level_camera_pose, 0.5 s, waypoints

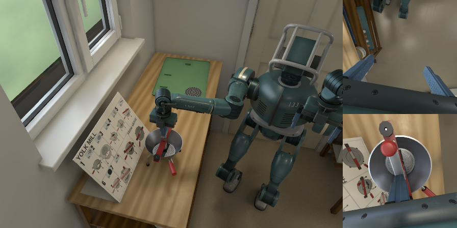R -32 867 781, 0 100 1, 95 1 -33, 0. L 484 653 595, 0 100 0, 82 0 -57, 110. Base. Camera 1054, 0 69 72, 100 0 0
R492717445500600501595501467000 L621663399500600500582500443110 B500500500

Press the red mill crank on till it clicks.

R492719445500600501595500468000
